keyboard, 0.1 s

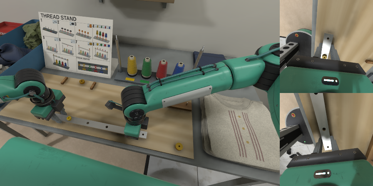R -10 506 217, 0 100 0, 21 0 98, 27. L -332 506 285, 0 100 0, 21 0 98, 27. Base. Head 15 50. Camera 535, 1 77 64, 100 -1 0

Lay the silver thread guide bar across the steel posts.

R> d7 r11 w9 x27 L> d7 r11 w9 x26
